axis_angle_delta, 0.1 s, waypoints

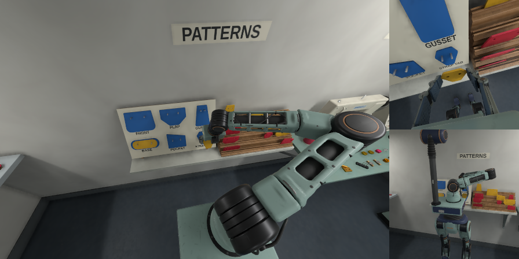R 430 -38 176, 38 -3 -92, -3 -100 2, 72. Base. Head -10 48. Camera -2 121 772, 66 -12 -74, -18 -98 0

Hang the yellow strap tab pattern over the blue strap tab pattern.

position: 1.3 0.8 -1.2; rotation: 0.13 -0.97 -0.21 3.1; gripper: 6.1
base: 0.0 0.0 0.0
head: 0.3 0.1
